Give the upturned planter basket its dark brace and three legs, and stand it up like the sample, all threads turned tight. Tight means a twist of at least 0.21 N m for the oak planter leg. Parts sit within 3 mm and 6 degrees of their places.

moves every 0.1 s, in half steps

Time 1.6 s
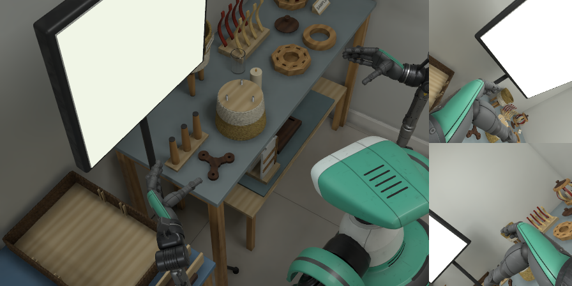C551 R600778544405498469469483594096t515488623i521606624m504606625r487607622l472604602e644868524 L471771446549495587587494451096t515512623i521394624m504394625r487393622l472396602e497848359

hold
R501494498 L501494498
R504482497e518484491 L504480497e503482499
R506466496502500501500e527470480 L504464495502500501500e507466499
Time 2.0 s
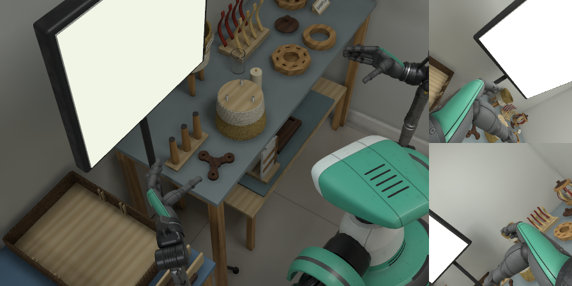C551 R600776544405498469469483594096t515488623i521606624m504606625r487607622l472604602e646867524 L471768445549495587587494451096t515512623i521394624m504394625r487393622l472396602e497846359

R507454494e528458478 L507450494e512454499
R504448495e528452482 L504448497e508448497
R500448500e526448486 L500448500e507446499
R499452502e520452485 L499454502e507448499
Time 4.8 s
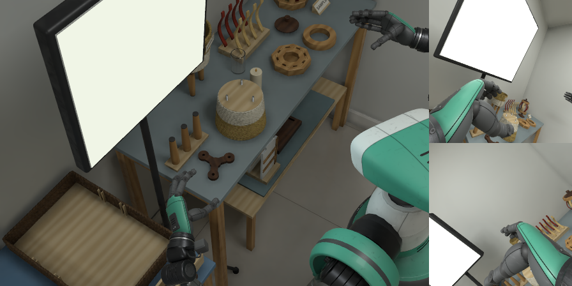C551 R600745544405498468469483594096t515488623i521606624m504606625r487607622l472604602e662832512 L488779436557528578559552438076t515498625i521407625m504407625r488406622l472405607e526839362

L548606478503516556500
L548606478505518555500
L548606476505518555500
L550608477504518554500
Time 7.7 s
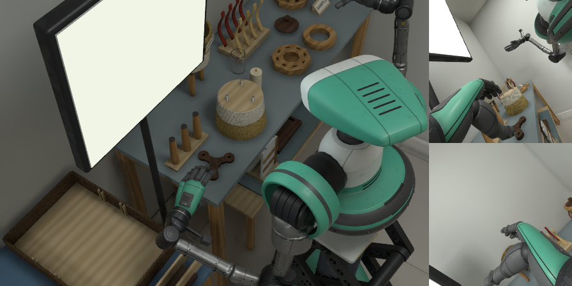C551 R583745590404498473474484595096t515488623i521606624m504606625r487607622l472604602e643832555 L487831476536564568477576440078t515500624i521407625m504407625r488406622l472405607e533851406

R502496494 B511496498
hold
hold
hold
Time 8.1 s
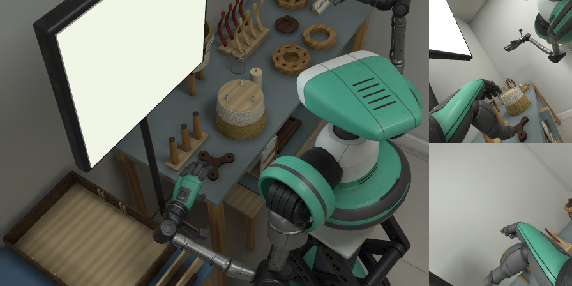C551 R582745592404498474474483595096t515488623i521606624m504606625r487607622l472604602e642832557 L486831478537564567477576440078t515500624i521407625m504407625r488406622l472405607e531851408

E511512
E534538
E558565
E571579
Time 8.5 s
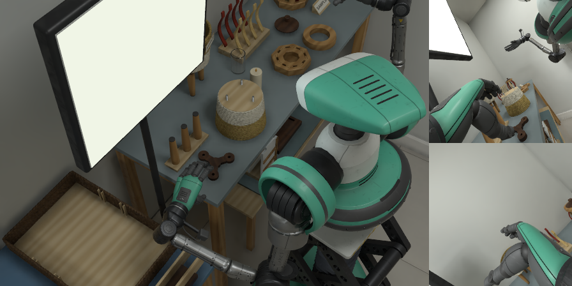C551 R582745592404498474475483595096t515488623i521606624m504606625r487607622l472604602e642832557 L486831479537564567477576440078t515500624i521407625m504407625r488406622l472405607e531851408

E562569
hold
hold
hold
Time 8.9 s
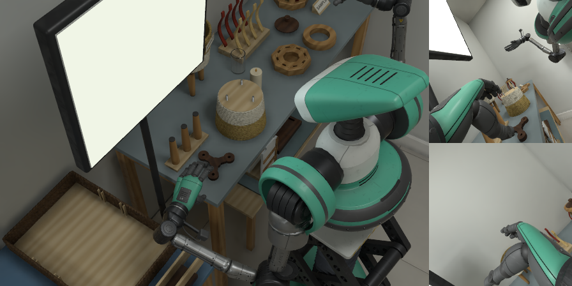C551 R582745592404498474475483595096t515488623i521606624m504606625r487607622l472604602e642832557 L486831478537564567477576440078t515500624i521407625m504407625r488406622l472405607e531851408

hold
hold
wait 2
R492488485500490506500
R480474468501478511500
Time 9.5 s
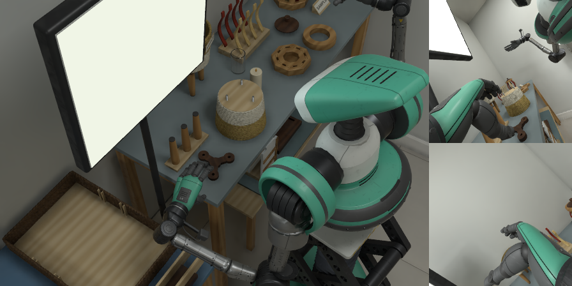C551 R581744591404496471472483594096t515488623i521606624m504606625r487607622l472604602e641832557 L486831478537564567477576440078t515500624i521407625m504407625r488406622l472405607e531851408

R470458446497466519500
R465444426494454526500
R470432412487442531500
R478426411479434534500
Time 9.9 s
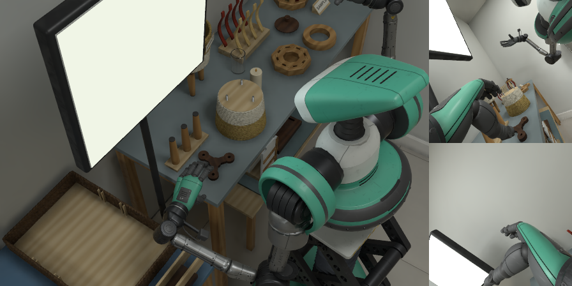C551 R575731575421478442446479581096t515488623i521606624m504606625r487607622l472604602e634830562 L486831478537564567477576440078t515500624i521407625m504407625r488406622l472405607e531851408

R491422421469428534500
R500422435460426532500
R504428459453428528500
R503434484445430522500
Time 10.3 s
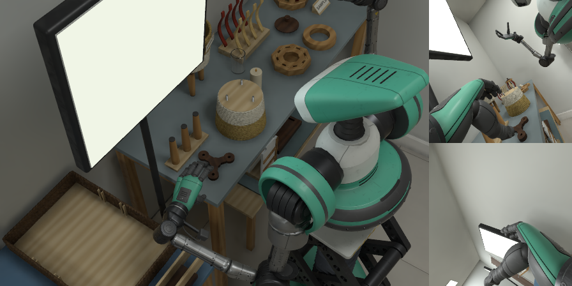C551 R576713560469445423415480549096t515488623i521606624m504606625r487607622l472604602e620828566 L486831478537564567477576440078t515500624i521407625m504407625r488406622l472405607e531851408

R497442513439434516500
R487452537433438511500
R471466556429440503500
R455478572428442499500
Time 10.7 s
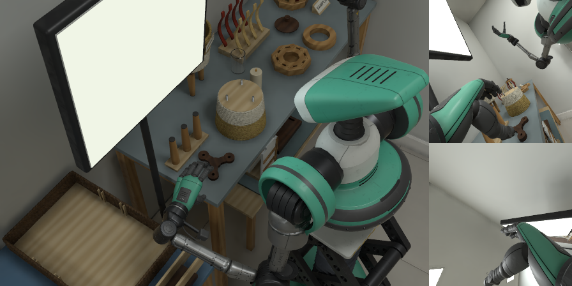C551 R574701567506412453402487511096t515488623i521606624m504606625r487607622l472604602e612828566 L486831478537564567477576440078t515500624i521407625m504407625r488406622l472405607e531851408

R437496580427448493500
R423510582429452487500
R413526578433456483500
R408536569437460481500
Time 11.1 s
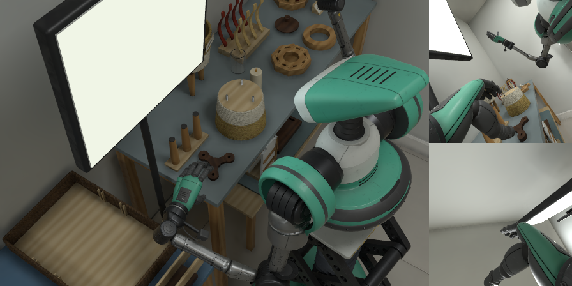C551 R558702586507400506402492480096t515488623i521606624m504606625r487607622l472604602e616825569 L486831478537564567477576440078t515500624i521407625m504407625r488406622l472405607e531851408

R401548558442464479500
R401556549444468476500
R401562537448470474500
R402568529451472474500
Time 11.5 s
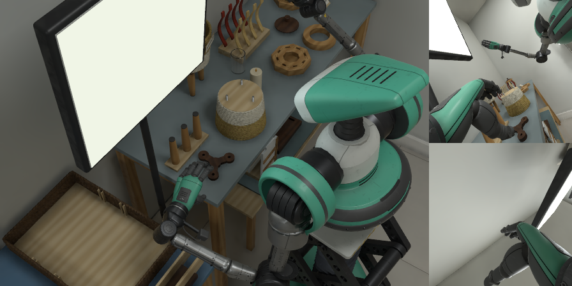C551 R536714598486412546409493458096t515488623i521606624m504606625r487607622l472604602e627814575 L486831478537564567477576440078t515500624i521407625m504407625r488406622l472405607e531851408

R404572518455472473500
R404576511458474472500
R406580499461474472500
R410582489462474471500
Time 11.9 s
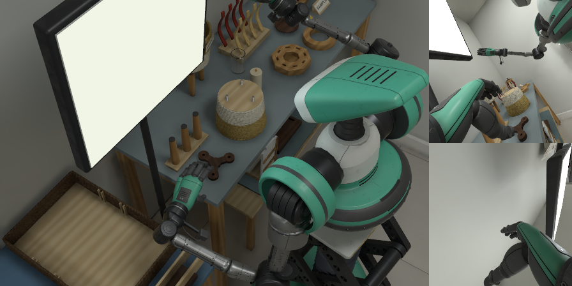C551 R514732602460436565418493443096t515488623i521606624m504606625r487607622l472604602e628803579 L486831478537564567477576440078t515500624i521407625m504407625r488406622l472405607e531851408

R413584482463476469500
R415584473465476470500
R420586464466476469500
R426588458467476467500
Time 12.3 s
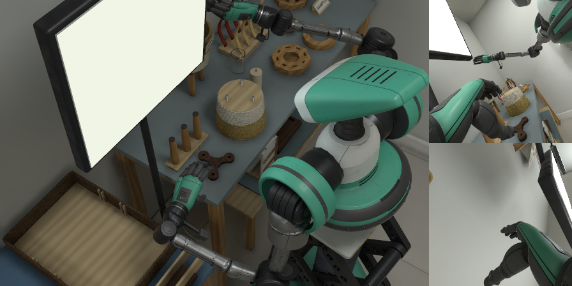C551 R494751597437466570427493432096t515488623i521606624m504606625r487607622l472604602e623793582 L486831478537564567477576440078t515500624i521407625m504407625r488406622l472405607e531851408

R432588450470476467500
R437590444470476467500
R443590441472476465500
R448590435472478465500
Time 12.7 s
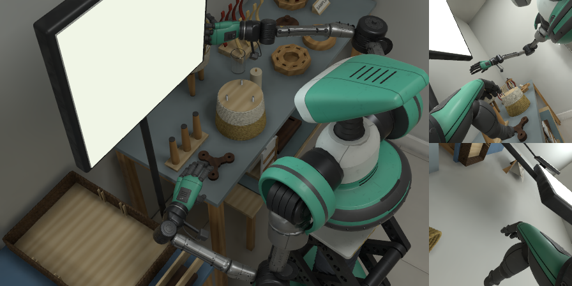C551 R481770587423494563437493423096t515488623i521606624m504606625r487607622l472604602e615782583 L486831478537564567477576440078t515500624i521407625m504407625r488406622l472405607e531851408

R456592431473478464500
R463594426474478462500
R470592424475480461500
R478592421477480459500
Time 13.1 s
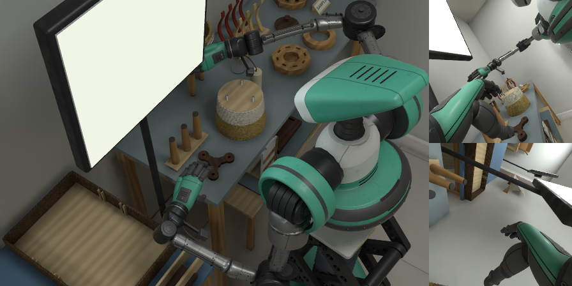C551 R470794568417531545450493413096t515488623i521606624m504606625r487607622l472604602e604765580 L486831478537564567477576440078t515500624i521407625m504407625r488406622l472405607e531851408

R487592423478480458500e413376429
R494592424479480456500e406394413
R503590422482482453500e408428411
R513590419482482450500e416464423
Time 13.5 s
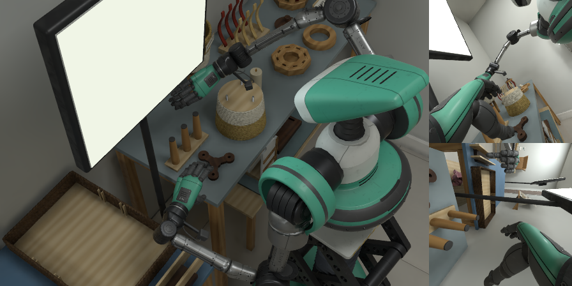C551 R468812552424559528461493408096t515488623i521606624m504606625r487607622l472604602e585744564 L486831478537564567477576440078t515500624i521407625m504407625r488406622l472405607e531851408

R522588419483480449500e425490437
R532588419486480446500e433510449
R543586421487480442500e438524458
R552580426488482440500e445532466
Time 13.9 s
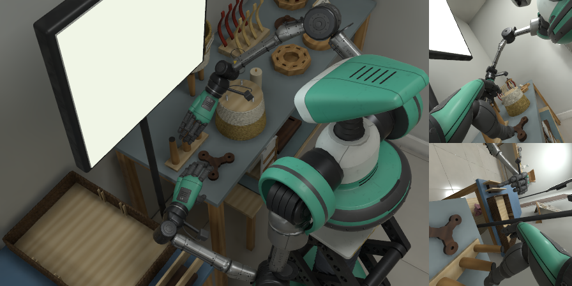C551 R477836532455589508475496403096t515488623i521606624m504606625r487607622l472604602e570745552 L486831478537564567477576440078t515500624i521407625m504407625r488406622l472405607e531851408

R559570437489484441500e452536473
R558558450492486444500e459544481
R536532473496492465500
R512510492
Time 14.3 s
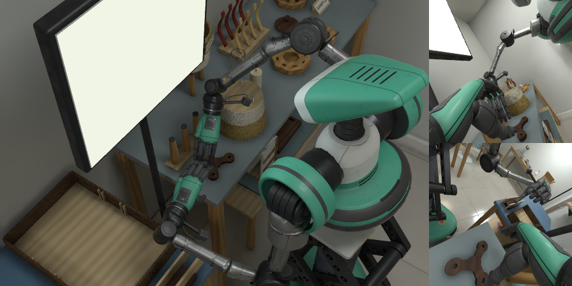C551 R488848521489599501484499401096t515488623i521606624m504606625r487607622l472604602e562752548 L486831478537564567477576440078t515500624i521407625m504407625r488406622l472405607e531851408

hold
hold
R514506493499498489500e496508499
R522514490500496482500e491514498
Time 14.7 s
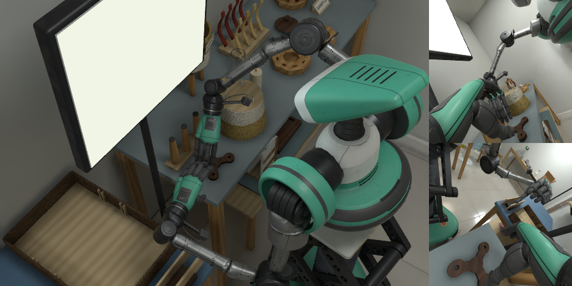C551 R490849521494600500484499401096t515488623i521606624m504606625r487607622l472604602e561753548 L486831478537564567477576440078t515500624i521407625m504407625r488406622l472405607e531851408

R515510492500498487500e492514501
hold
hold
R500498500500500500500
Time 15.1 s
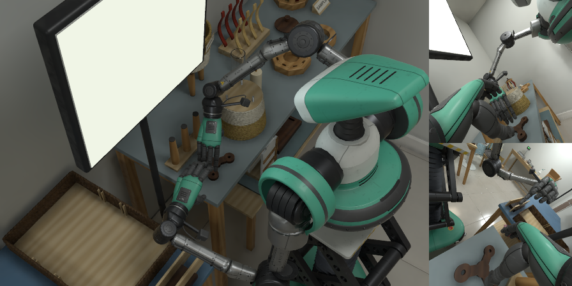C551 R492850520500600500485500401096t515488623i521606624m504606625r487607622l472604602e561755548 L486831478537564567477576440078t515500624i521407625m504407625r488406622l472405607e531851408

R500502500
R499518502
R495536503e494538516
R492552504500498500500e493556523
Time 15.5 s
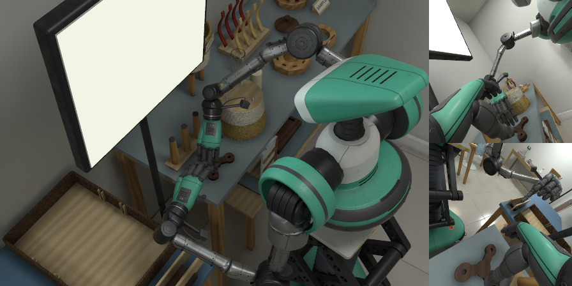C551 R492854520500600500485501401096t515488623i521606624m504606625r487607622l472604602e560758549 L486831478537564567477576440078t515500624i521407625m504407625r488406622l472405607e531851408

R489560507e494564519
R493558505e493562515
R496550502500500503500e498552514
R500542500e498544512
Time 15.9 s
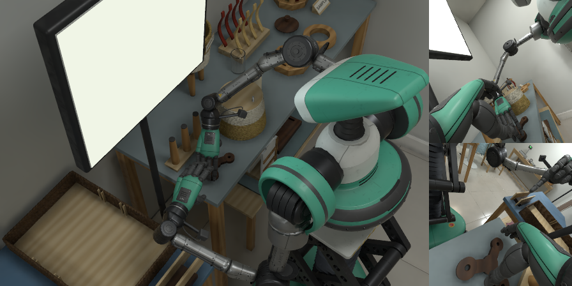C551 R490867521500600500486500401096t515488623i521606624m504606625r487607622l472604602e558772553 L486831478537564567477576440078t515500624i521407625m504407625r488406622l472405607e531851408

R499530502e502534510
R501518498
hold
hold
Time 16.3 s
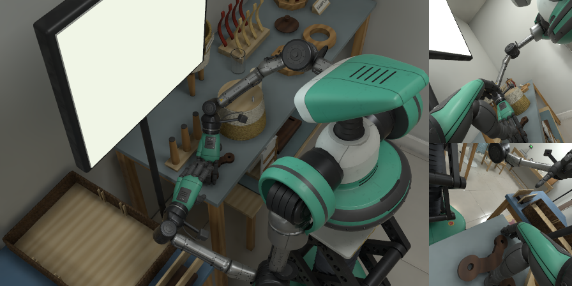C551 R490871521499600501486500401096t515488623i521606624m504606625r487607622l472604602e559776554 L486831478537564567477576440078t515500624i521407625m504407625r488406622l472405607e531851408

hold
hold
hold
R499498502
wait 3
Rt500505501i500495501m500494500r500494500l500496502
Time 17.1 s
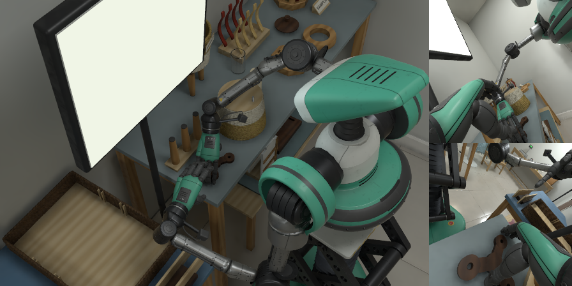C551 R490871521499600501486500401096t515488623i521606624m504606625r487607622l472604602e559776554 L486831478537564567477576440078t515500624i521407625m504407625r488406622l472405607e531851408

Rt500511501i500489501m500489500r500489500l500492504
Rt500511501i500488501m500488500r500488500l500492504e503506505
Rt500506500i500495500m500495500r500495500
Rt500500501i500502500r500495500l501495502
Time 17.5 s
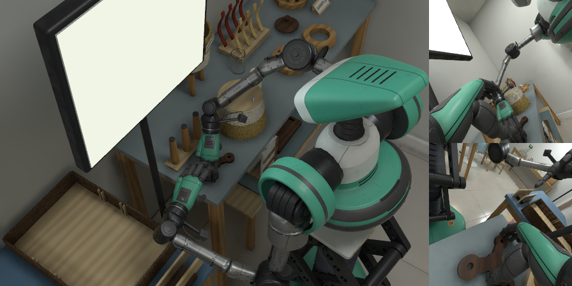C551 R490871521499600501486500401085t515495624i521596625m504596625r488595622l472596606e559777555 L486831478537564567477576440078t515500624i521407625m504407625r488406622l472405607e531851408

Rt500511502i500496501m500499500r500496500
Rt500520501i500490501m500496500
Rt501526500i499486501m500493500
Rt501523500m500492500
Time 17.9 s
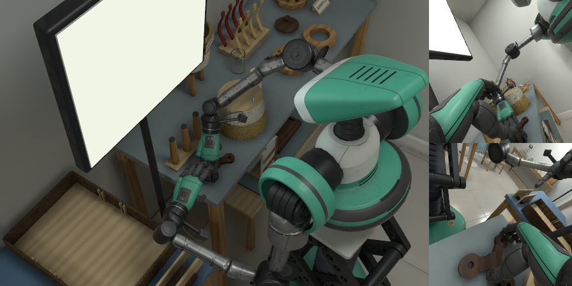C551 R490871521499600501486500401083t515499625i521597625m504597625r488591622l473593608e559777555 L486831478537564567477576440078t515500624i521407625m504407625r488406622l472405607e531851408

Ri499485501
Re502508504
hold
hold
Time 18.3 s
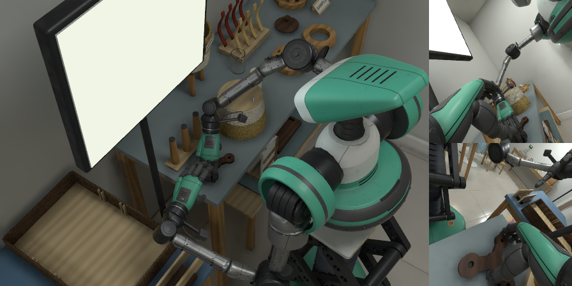C551 R490871521499600500486500401083t515499625i521597625m503596625r488591622l473593608e560778555 L486831478537564567477576440078t515500624i521407625m504407625r488406622l472405607e531851408

hold
R500498500
hold
R500488500
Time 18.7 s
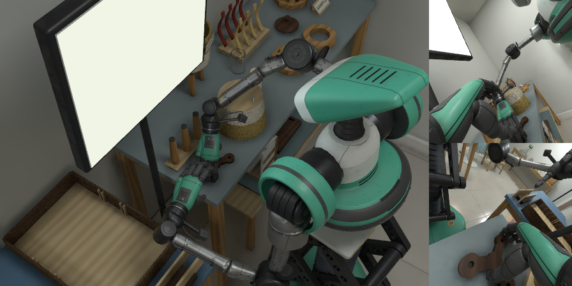C551 R490871521499600501486500401083t515499625i521597625m503596625r488591622l473593608e560778555 L486831478537564567477576440078t515500624i521407625m504407625r488406622l472405607e531851408

R500472500e509490511
R503452505500502500500e520482522
R508434515498508499500e533472533
R511418527498514499500e546466542
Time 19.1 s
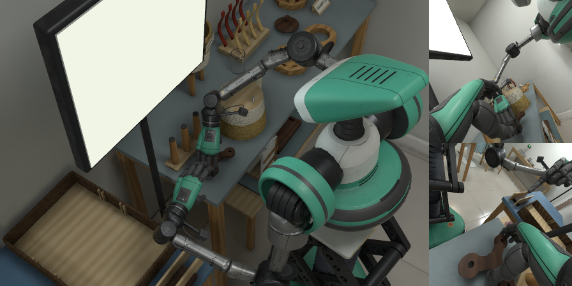C551 R490861523499600500483500401083t515499625i521597625m503596625r488591622l473593608e564774559 L486831478537564567477576440078t515500624i521407625m504407625r488406622l472405607e531851408

R513410537500520500500e555466547
R515406541500524500500e557458541
R516406543498526499500t499522501m501492500e552446528
R517406545498526499500
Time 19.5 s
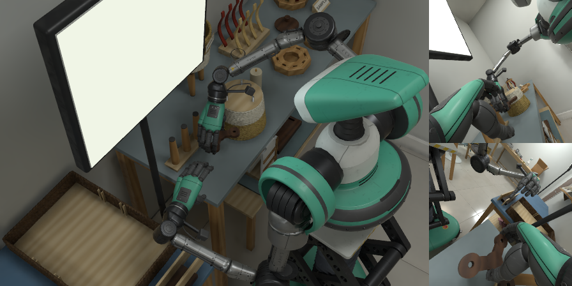C551 R494841531499600500467500406083t515499625i521597625m504596625r488591622l473593608e576764568 L486831478537564567477576440078t515500624i521407625m504407625r488406622l472405607e531851408

R517410551500530497500
R522430563500538497500
R528454579500550500500
R533480591500558500500t502522500
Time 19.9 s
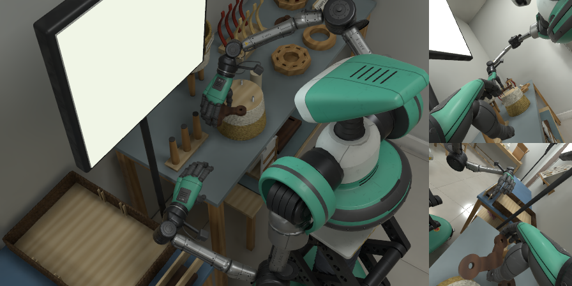C551 R498826545500600500441500420083t514499625i521597625m504596625r488591622l473593608e590753572 L486831478537564567477576440078t515500624i521407625m504407625r488406622l472405607e531850408

R535496598498562499500e580486520
R536504593498560499500e571502521
R533506585500552497500e565510519
R524504570501536498500e544512513
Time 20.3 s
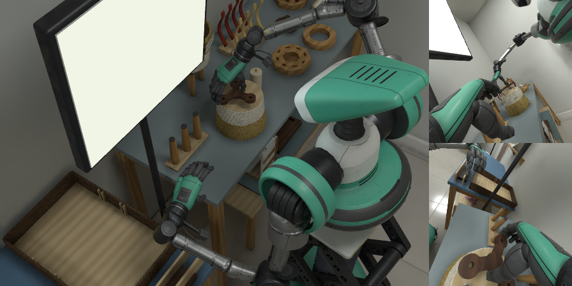C551 R506826566500600499412500453083t515499624i521597625m504596625r488591622l473593608e606752576 L486831478537564567477576440078t515500624i521407625m504407625r488406622l472405607e531851408

R517508548501518498500
R510508529
hold
hold
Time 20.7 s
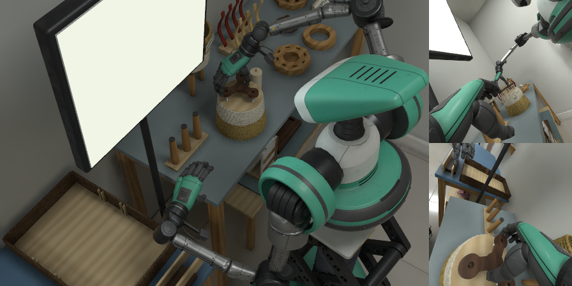C551 R508827573501600500408500460083t515499624i521597625m504596625r488591622l473593608e609754578 L486831478537564567477576440078t515500624i521407625m504407625r488406622l472405607e531851408

hold
hold
R503502500503500503500
R503508500506500505500
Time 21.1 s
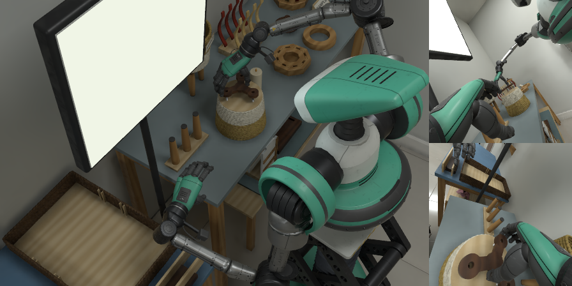C551 R509828573499600501408500460083t515499624i521597625m504596625r488591622l473593608e609754578 L486831478537564567477576440078t515500624i521407625m504407625r488406622l472405607e531851408

R503512500
R500512500
R500514500
R500514500
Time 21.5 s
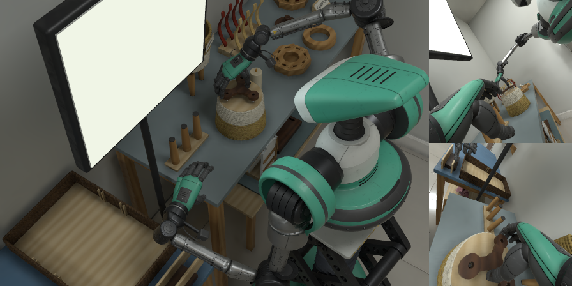C551 R509831573498600502408500460083t515499624i521597625m504596625r488591622l473593608e609755578 L486831478537564567477576440078t515500624i521407625m504407625r488406622l472405607e531851408

R500516500t502522501
R500518500
R501520498
R501518498
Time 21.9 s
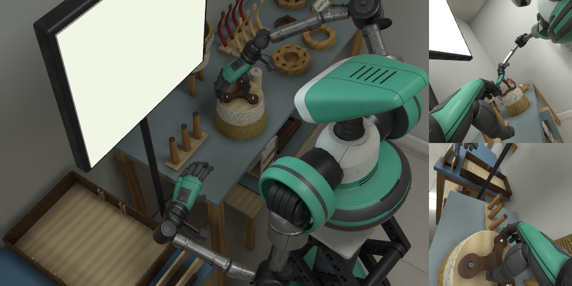C551 R509835573498600502408499460083t515499625i521597625m504596625r488591622l473593608e609756578 L486831478537564567477576440078t515500624i521407625m504407625r488406622l472405607e531851408

R500510500
hold
hold
Rt502527500i499483502m501491500
Rt502539497i498477501m501488500 Le492484459
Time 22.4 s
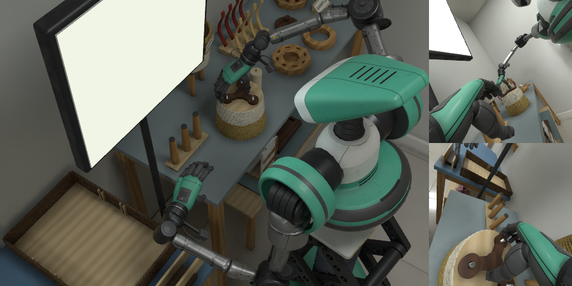C551 R509836573499600503408500460083t515499625i521597625m504596625r488591622l473593608e608757578 L486831478537564567477576440078t515500624i521407625m504407625r488406622l472405607e531851408

Rt502540497i498476501 Le482466422
Rt502540496i499475500m500487499r500499500 Le478454411
Le476448417
L500498500e472442424
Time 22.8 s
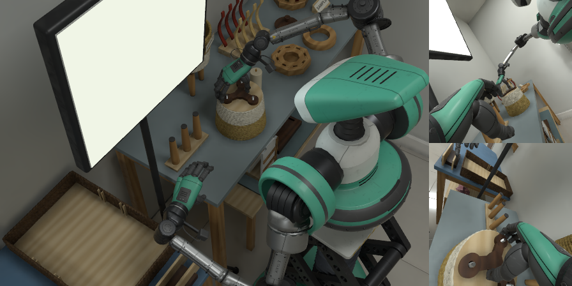C551 R509836573499600503408500460082t515500625i521597625m503596625r488590622l473593608e608757578 L486831478537564567477576440078t515500624i521407625m504407625r488406622l472405607e527842391

Le470438430
Le469434437
Le467432446
Le468430454
